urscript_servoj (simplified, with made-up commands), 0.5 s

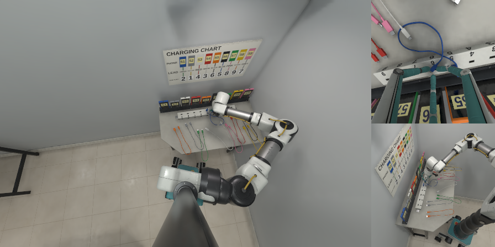R joints 84 39 -107 110 63 -67 13, 600 -120 52, 24 2 -97, 40 91 12, 19, tips 0 -16 200, 14 9 199, -13 8 199. Torso joints 442. Base. Camera 36 4 1091, 35 8 -93, 20 -98 0
servoj([1.4654, 0.6878, -1.8701, 1.9187, 1.1028, -1.1740, 0.2268])
rq_move(228)
set_thumb([0.000, -0.016, 0.200])
set_index([0.014, 0.009, 0.199])
set_middle([-0.013, 0.008, 0.199])
set_torso([0.442])
set_base([0.000, 0.000, 0.0000])

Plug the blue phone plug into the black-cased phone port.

servoj([1.4848, 0.6827, -1.8525, 1.9186, 1.1497, -1.2070, 0.2730])
set_thumb([0.000, -0.016, 0.199])
set_index([0.014, 0.008, 0.199])
set_middle([-0.014, 0.008, 0.200])
